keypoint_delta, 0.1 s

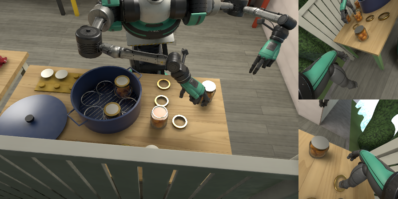R 204 721 534, 0 100 0, 93 0 -37, 83, tips 15 -2 124, 24 95 125, 6 95 125, -10 40 66, -22 39 60. L 548 714 740, -1 100 0, 59 0 81, 83, tips 15 2 124, 24 -96 126, 6 -95 125, -10 -41 66, -21 -39 60. Base. Camera 854, 2 81 59, 100 -2 0

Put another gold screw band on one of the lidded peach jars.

R470514467517500522481500478t500500500i500500500m500500500r500499500l500500500 L500500500503500503498500496i500500500m500499501r500500500l500500500 B500500500
